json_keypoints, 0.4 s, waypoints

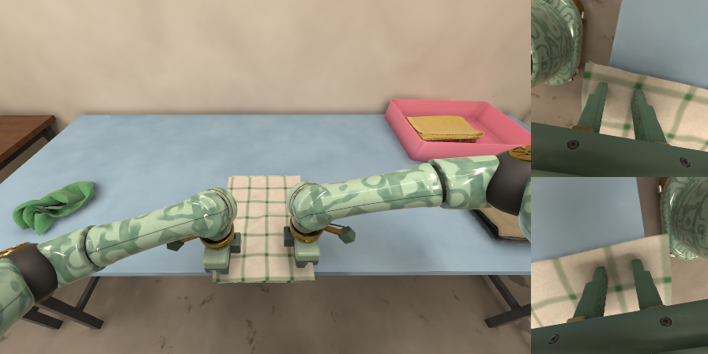R 411 -87 14, 0 -2 -100, -100 0 0, 30. L 395 99 15, 0 1 -100, 100 0 0, 30. Base. Head 0 45. Camera 159 0 546, 71 0 -71, 0 -100 0
{"right": {"points": [410.7, -85.4, 134.2, 436.0, -87.2, 14.3, 386.1, -87.3, 14.1]}, "left": {"points": [395.3, 97.5, 134.6, 419.6, 99.0, 14.5, 369.9, 98.9, 14.7]}, "base": [0.0, 0.0, 0.000], "head": [-0.002, 0.785]}

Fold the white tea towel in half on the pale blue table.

{"right": {"points": [409.5, -86.5, 164.5, 436.6, -88.0, 44.5, 382.3, -88.2, 44.5]}, "left": {"points": [395.3, 98.4, 161.7, 421.2, 98.9, 41.5, 367.3, 99.4, 42.0]}, "base": [0.0, 0.1, 0.000]}
